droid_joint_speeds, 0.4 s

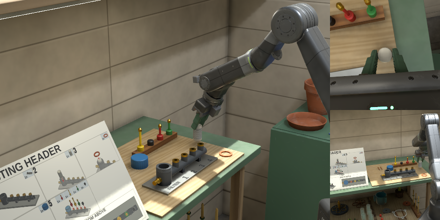R joints 50 49 72 0 32 -1, 446 -561 91, 29 -35 -89, -75 -66 1, 30. Torso joints 474. Camera 792 1131 796, -12 -93 -35, -99 14 -1

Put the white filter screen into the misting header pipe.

[-0.28, -0.16, 0.11, 0.02, 0.06, -0.04, 0.78, 0.000]
